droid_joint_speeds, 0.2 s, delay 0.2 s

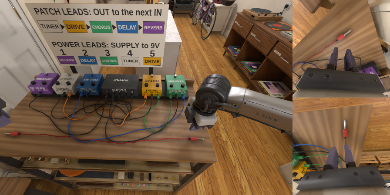R joints 103 29 -99 99 -80 84 -39, 526 -95 99, 2 2 -100, -95 -30 -3, 20. L joints 122 94 -113 97 -91 99 -31, 374 620 93, 1 1 -100, 58 82 1, 20. Torso joints 226. Base. Camera 237 19 516, 66 16 -73, 23 -97 0

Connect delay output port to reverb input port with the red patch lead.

[0.00, 0.04, -0.02, 0.07, 0.00, 0.01, 0.15, 0.78, -0.10, 0.02, 0.11, 0.03, 0.00, 0.01, -1.10, 0.78, 0.000, 0.000, 0.000, 0.00]
